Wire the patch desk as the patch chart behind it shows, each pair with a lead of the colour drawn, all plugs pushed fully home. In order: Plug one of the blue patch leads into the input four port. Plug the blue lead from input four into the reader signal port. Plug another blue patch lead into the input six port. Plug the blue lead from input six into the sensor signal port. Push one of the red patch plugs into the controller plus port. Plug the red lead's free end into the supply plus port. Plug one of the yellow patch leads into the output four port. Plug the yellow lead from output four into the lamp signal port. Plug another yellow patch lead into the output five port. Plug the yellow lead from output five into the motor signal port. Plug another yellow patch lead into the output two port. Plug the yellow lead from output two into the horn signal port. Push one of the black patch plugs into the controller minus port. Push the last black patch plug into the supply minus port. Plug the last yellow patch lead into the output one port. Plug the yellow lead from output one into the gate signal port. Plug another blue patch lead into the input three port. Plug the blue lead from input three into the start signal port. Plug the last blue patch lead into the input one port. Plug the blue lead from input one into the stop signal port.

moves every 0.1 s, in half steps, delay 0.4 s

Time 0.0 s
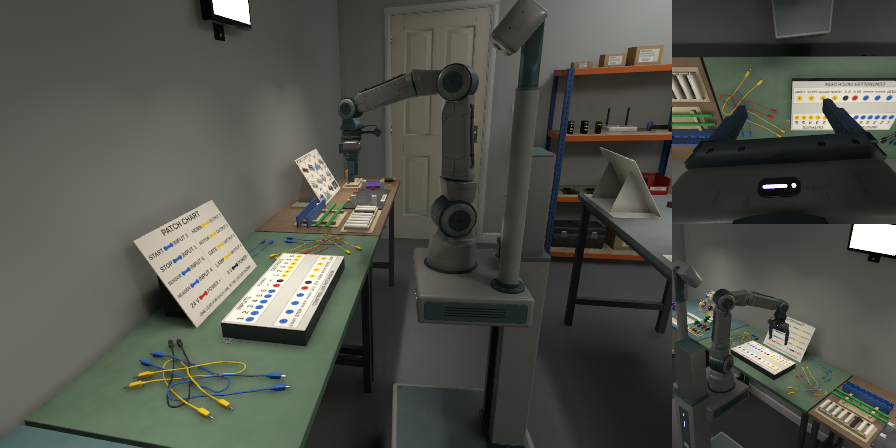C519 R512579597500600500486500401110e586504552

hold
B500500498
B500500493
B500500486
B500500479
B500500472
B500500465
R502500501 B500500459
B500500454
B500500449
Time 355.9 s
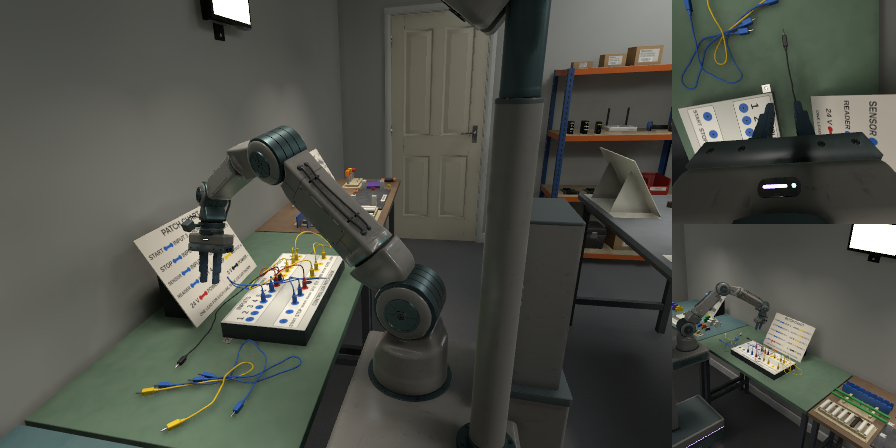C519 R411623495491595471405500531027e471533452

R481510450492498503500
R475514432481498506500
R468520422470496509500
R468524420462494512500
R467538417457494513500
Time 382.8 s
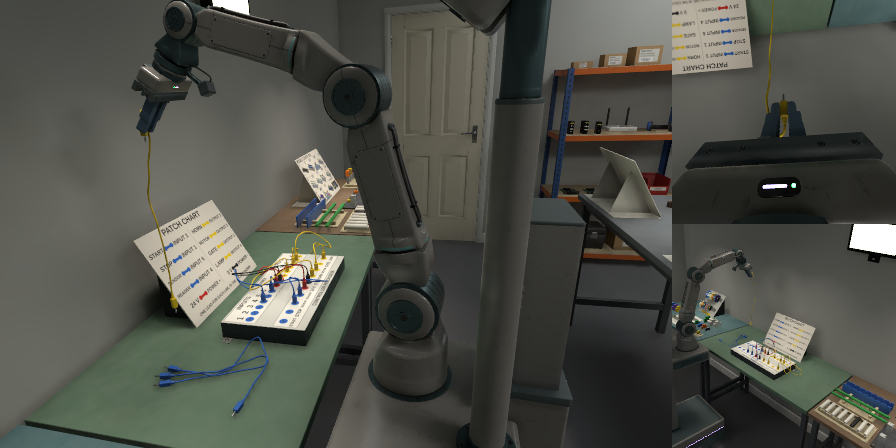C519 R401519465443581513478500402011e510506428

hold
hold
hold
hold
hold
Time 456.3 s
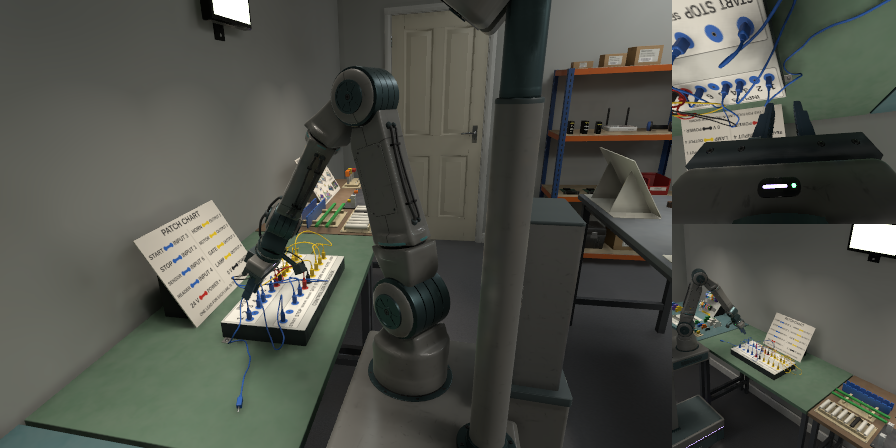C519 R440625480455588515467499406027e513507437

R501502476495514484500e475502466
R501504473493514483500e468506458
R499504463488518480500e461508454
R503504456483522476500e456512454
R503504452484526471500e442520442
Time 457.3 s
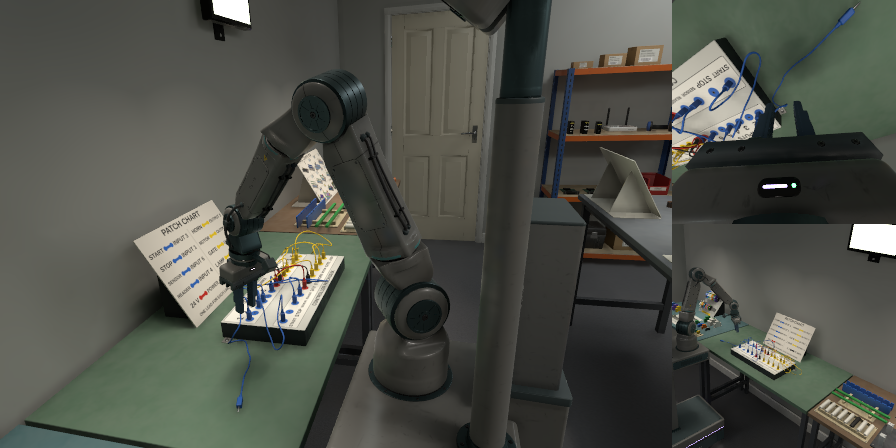C519 R442627461496600504436500423027e494511413

R502518420451542472500e393624441
R502528422448542475500e401632461
R503540429446544478500e409638484
R503556443446544483500e420626514
R503572461447540488500e431608541
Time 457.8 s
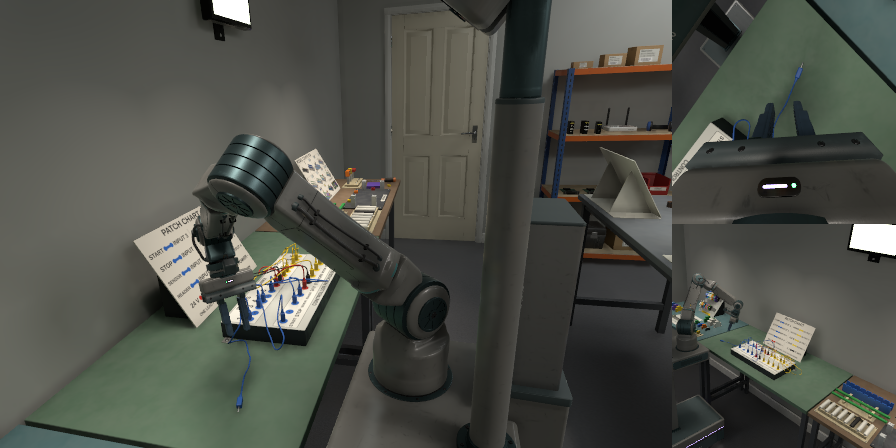C519 R442629439520591463412500452027e465538389

R504580480461530493500e450572562
R503580495477518497500e468534565
R503562499489508499500e483510554
R502540501497504501500e492502532
R500520500e497500514
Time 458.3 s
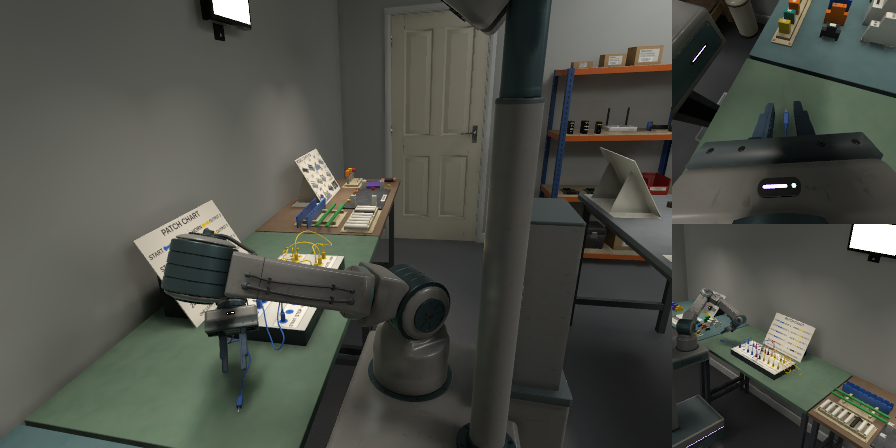C519 R442645425511563423401500486027e446568393

hold
hold
hold
R500502500
R501506498500502500500
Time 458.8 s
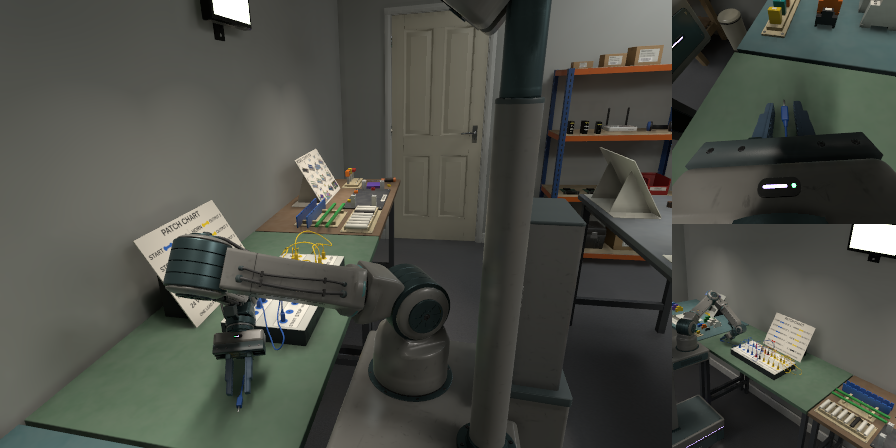C519 R443655425508559420401500490027e443569401

R501508498
R500510500
R500512500e499498511
R500512500e500494513
R502510501e499496511
R500510500
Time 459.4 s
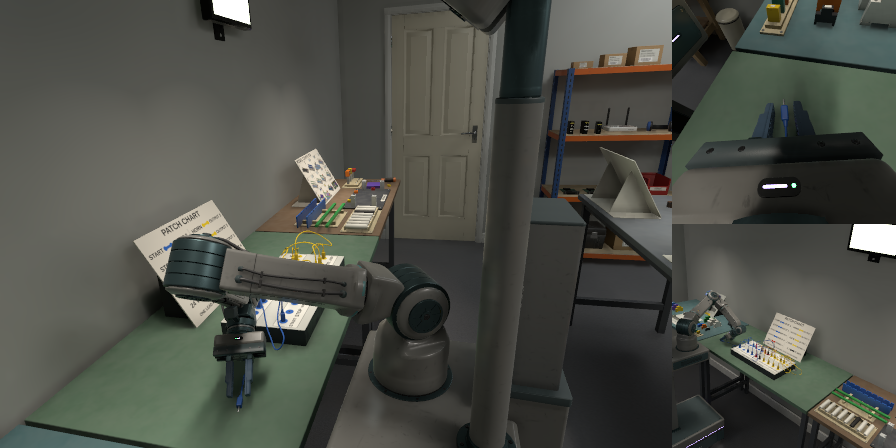C519 R443656425507559420400500491027e443570401

R500512500
R500512500e499500511
R500512500e500494513
R500500500e499504493
hold
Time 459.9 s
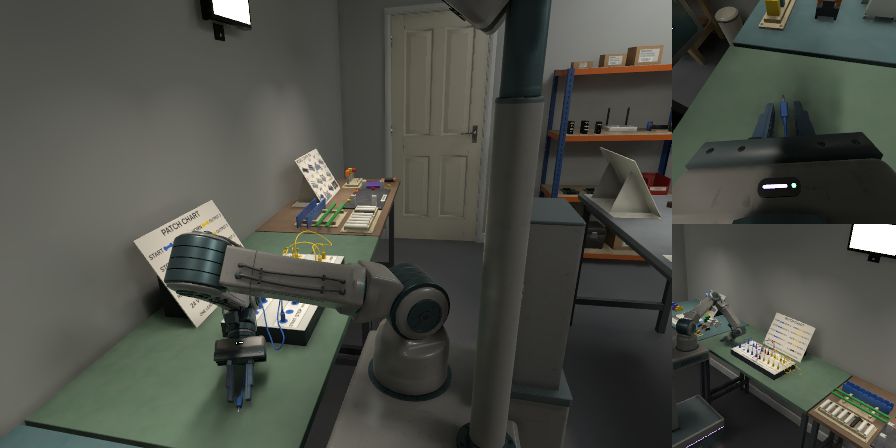C519 R443659425507559420400500491027e442570403

hold
hold
hold
hold
R502500501500500500473
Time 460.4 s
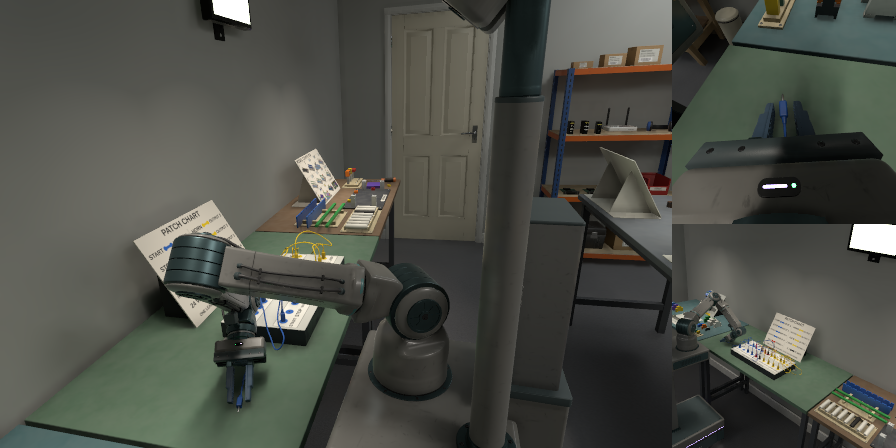C519 R443659425507559419400500491027e442570404

hold
R500500500
hold
hold
hold
R500480500e504494488
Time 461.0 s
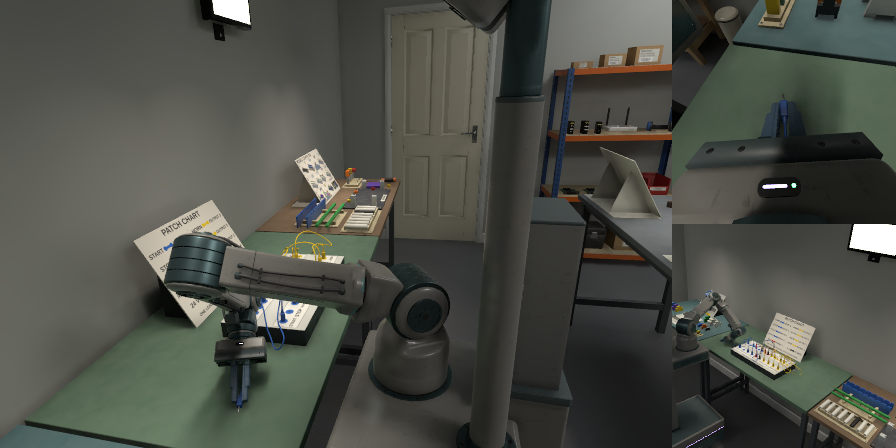C519 R443659425507559420400500491011e442570404

R500458500502500501500e509494471
R500428500509494500500e517492441
R500404500517484502500e529484416
R501392498529474506500e546460409
R501388498538464509500
R503388506545458513500e585406425
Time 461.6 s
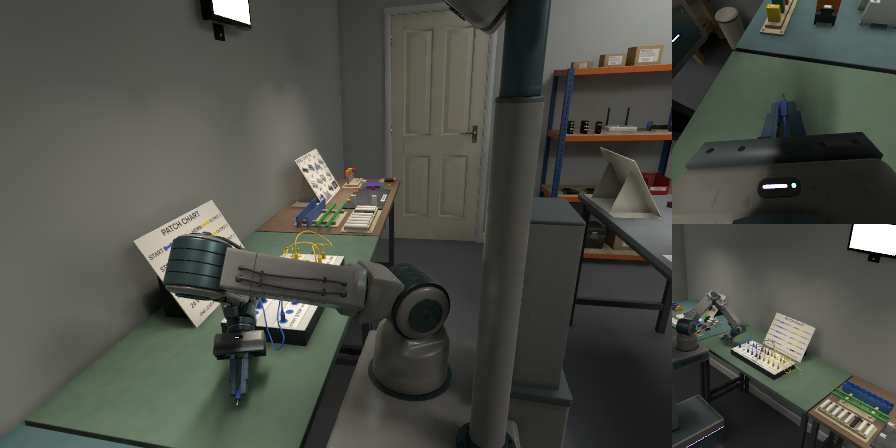C519 R443651425508561421401500489011e444568397

R507394522545458517500
R513414552545458521500
R520438578543456525500e539480464
R525466594541458526500
R527488603539458529500
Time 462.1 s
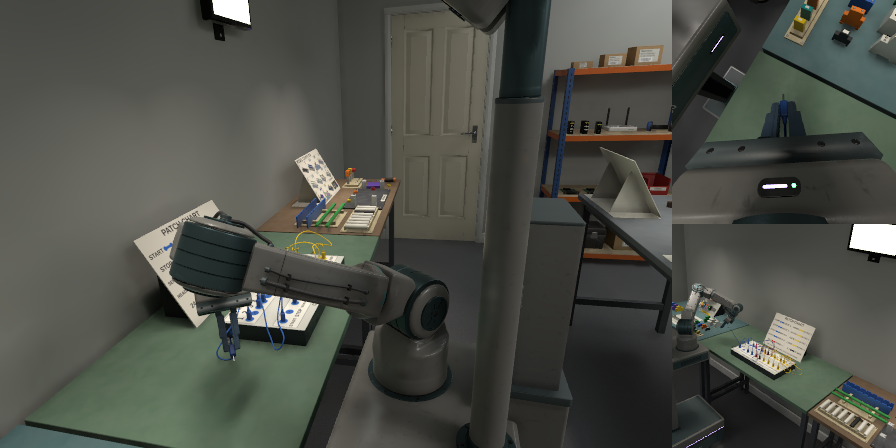C519 R444622427521586453409499459011e463550375

R529500608537458533500
R530504611535458536500
R530506611533458540500
R530508611530456543500
R531508613526458545500
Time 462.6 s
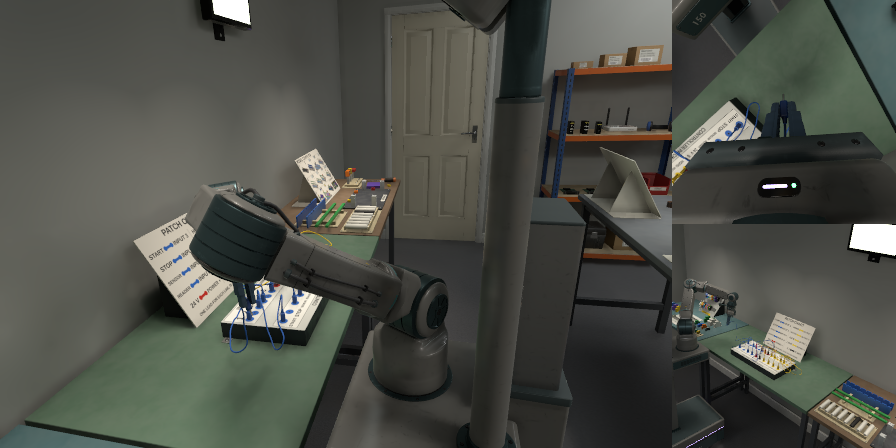C519 R450613452506600493432499427011e470544371

R531510609521460545500
R527516591514468537500
R522524570510476528500e549442634
R515526558508480524500
R514538550507482522500
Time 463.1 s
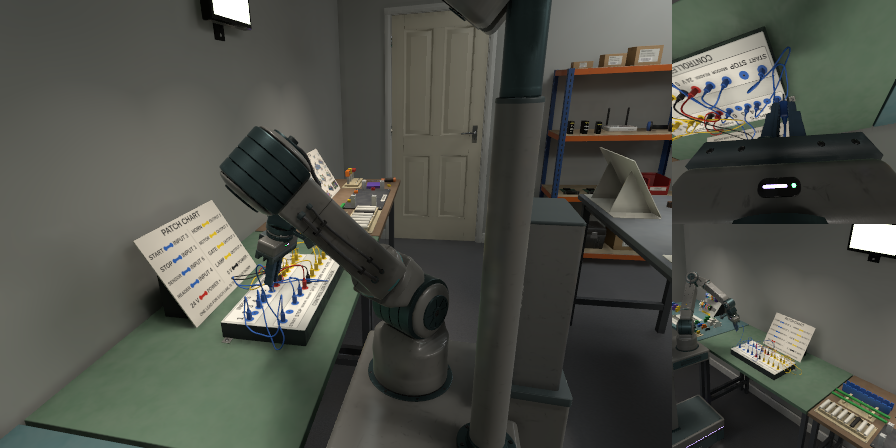C519 R458615480465593511466498406011e480522394

R513560543505486516500
R507572529504492509500e439546586
R502568513e441550557
R502556501e455540538
R503542499e470530527
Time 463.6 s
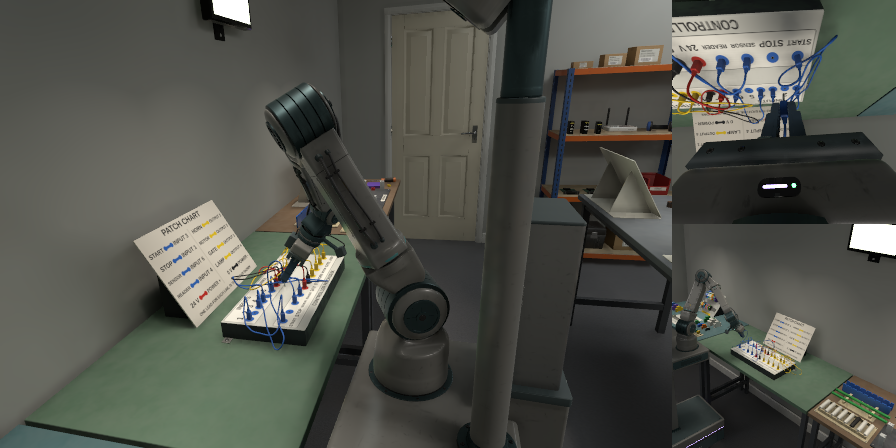C519 R462623495445583509484499401011e486515422

R502528501e479522518
R500518500
R499510497
R500504500
R502500501499500502500
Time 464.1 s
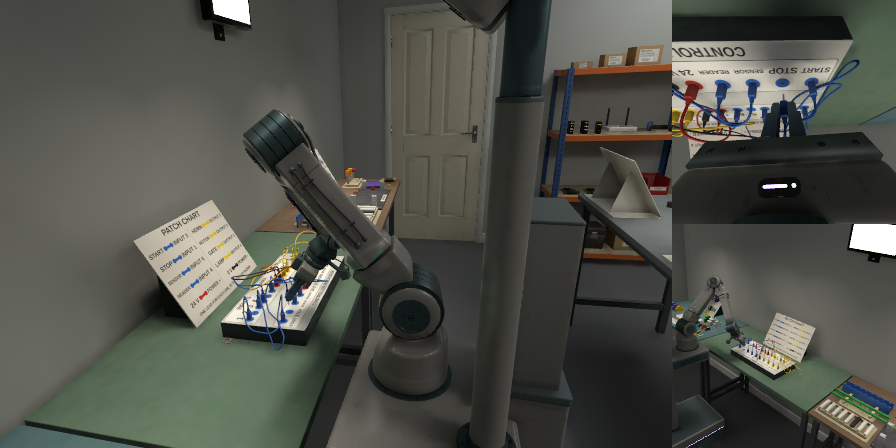C519 R463639498442581508486500401011e472527438

hold
hold
hold
R500502500
R499506502
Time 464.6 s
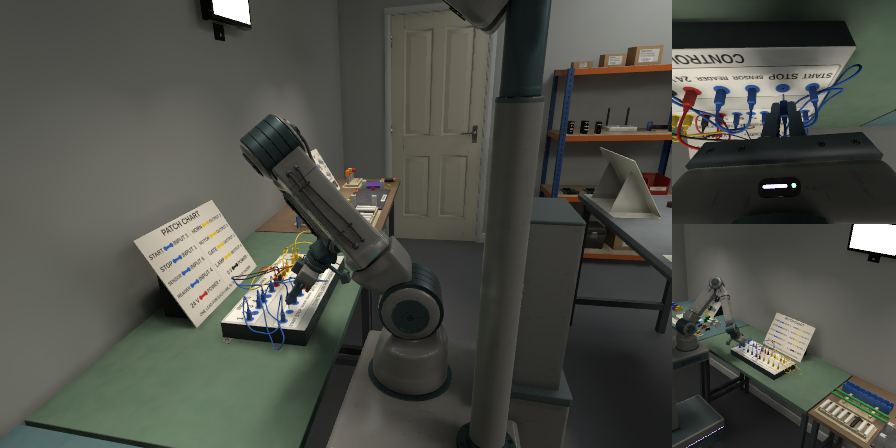C519 R463640497442581508486500401011e471528439

R499508502
R498510499
R498512499
R500512500
R502512501
R502512501
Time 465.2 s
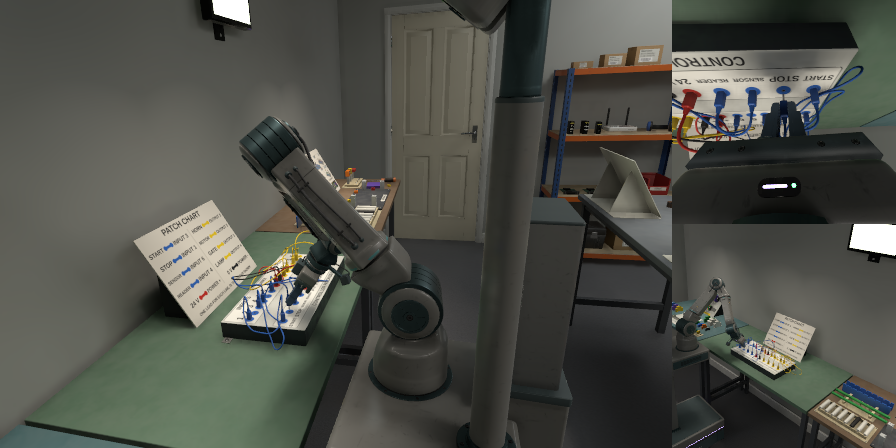C519 R463642498442581508486500401011e470529440

R500514500
R500514500
R500514500
R500516500
R500518500
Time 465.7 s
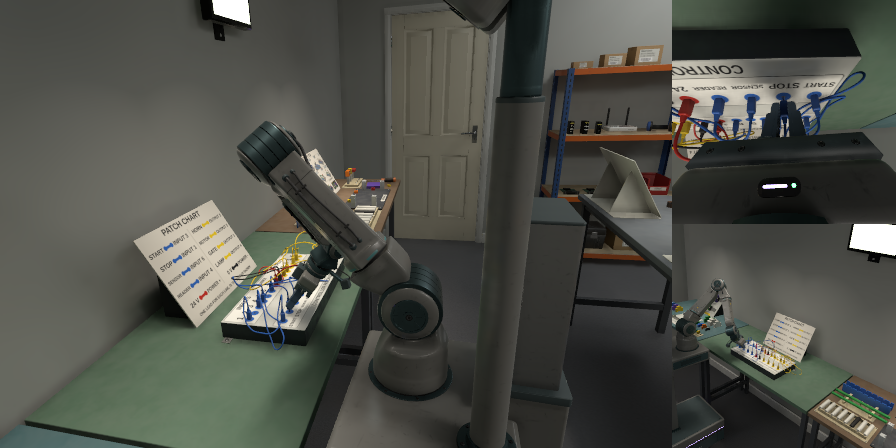C519 R463645497442581508486500401011e468531442

R500518500
R500522500
R499502502499500497500
hold
hold
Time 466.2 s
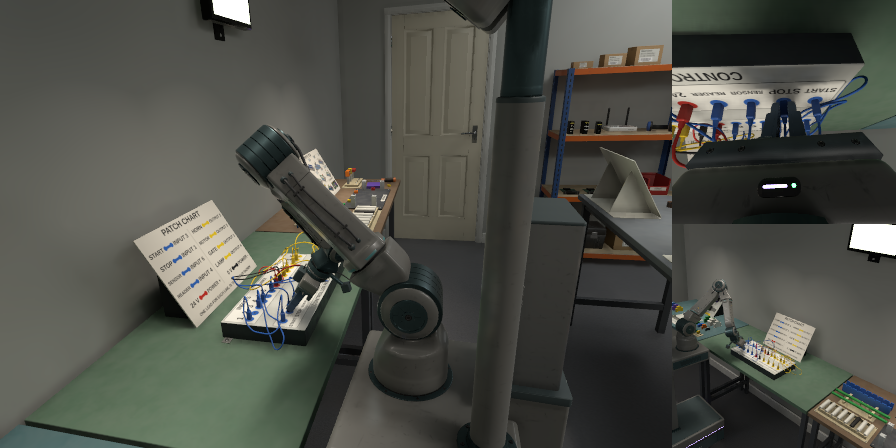C519 R463646497441580508486500401011e467533444

hold
hold
hold
R500500500500500500500
hold
hold
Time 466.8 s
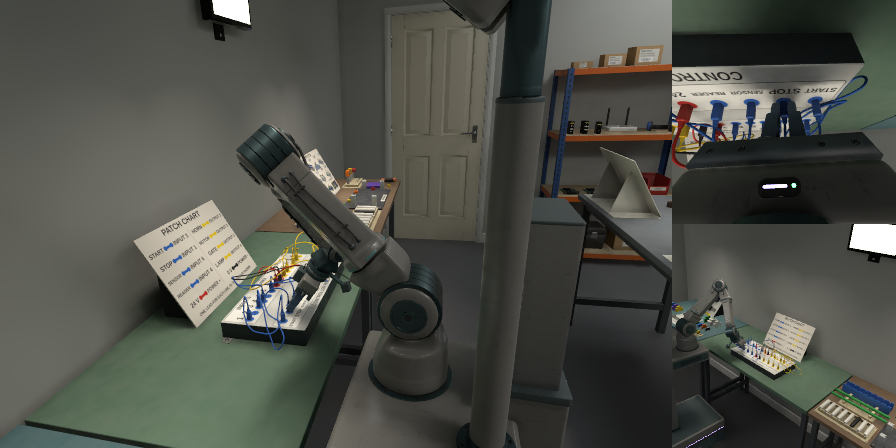C519 R463646497441580508486500401011e468532443

hold
R500500500500500500514
R500500500500500500510
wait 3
R502494501
R504486500499500497500
R507476499
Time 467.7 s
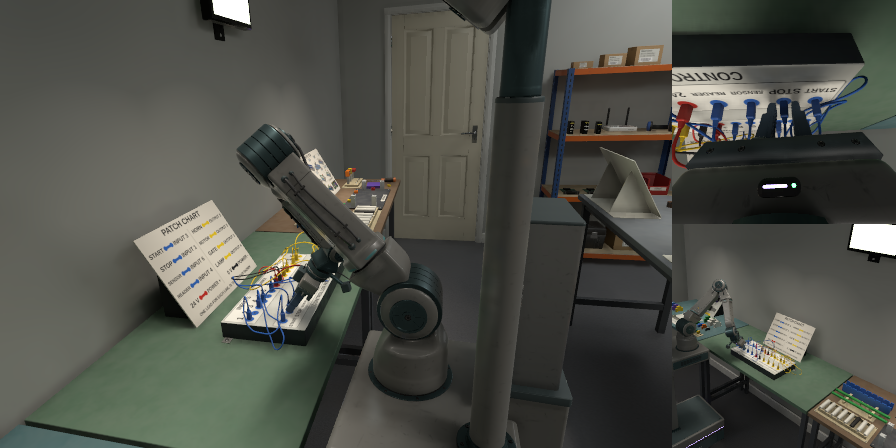C519 R463646497441580508486500401021e468532443

R510466498
R513456498
R515452497500500500506e538462470
R513454498e535468473
R508458497496502503500
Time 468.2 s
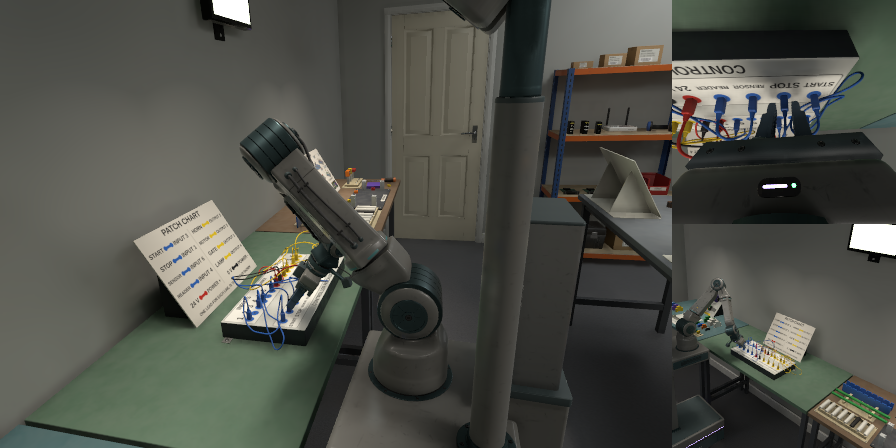C519 R464641497442581508486500401021e472528441

R514456499485506512500
R526452498475506518500
R538446497487500507500
R541442495509494491500e565458450
R539446491518494487500
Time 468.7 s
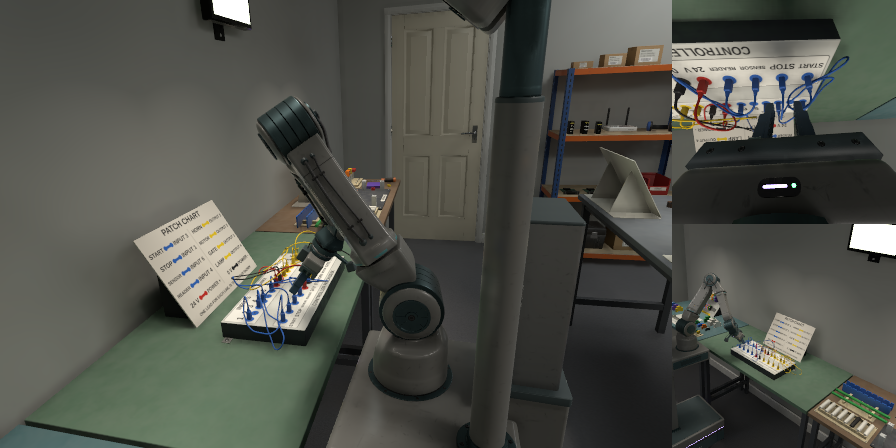C519 R468629496439579505484495401027e482519436

R535458494517498489500
R526472498
R515482497
R506492501
hold
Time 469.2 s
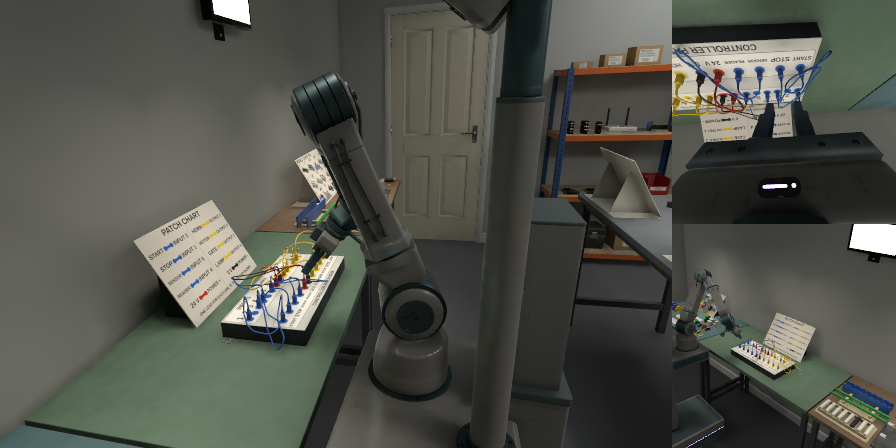C519 R478615495442581507486499401027e500509427

hold
hold
hold
hold
hold
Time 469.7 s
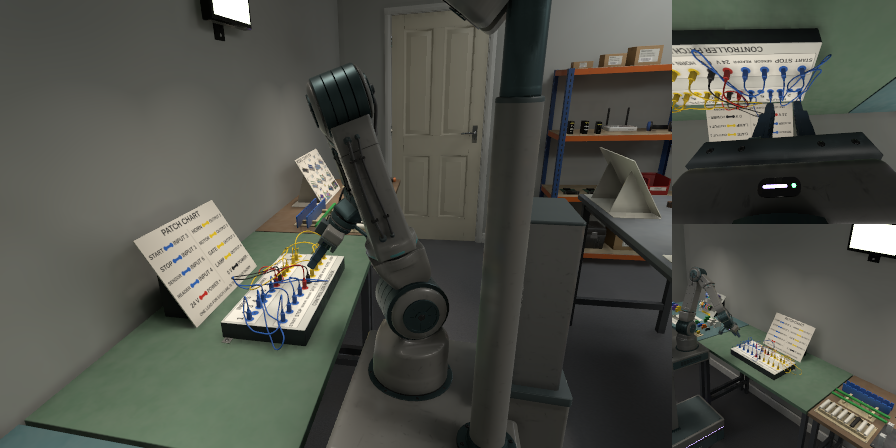C519 R480613495442581508486500401027e503508425

hold
hold
hold
hold
hold
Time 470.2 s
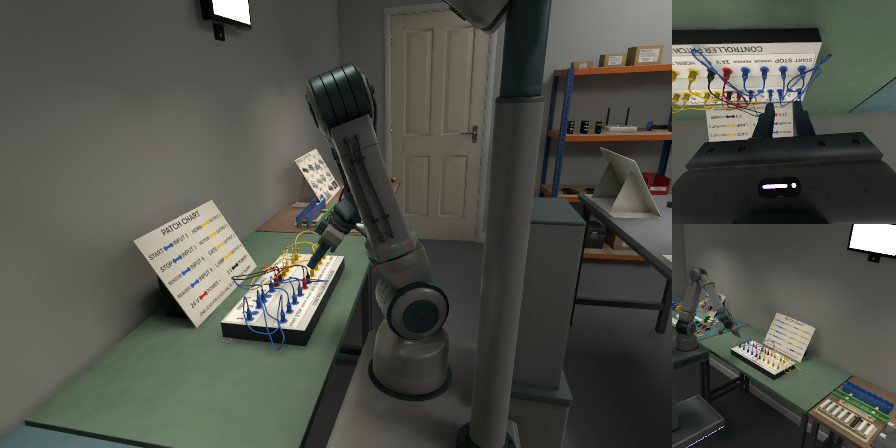C519 R480613495442581508486500401027e503508425

hold
hold
hold
hold
hold
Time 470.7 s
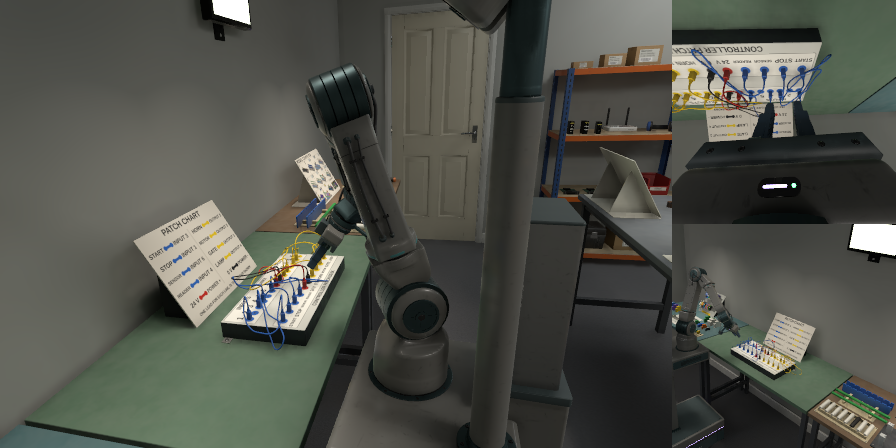C519 R480613495442581508486500401027e503508425

done
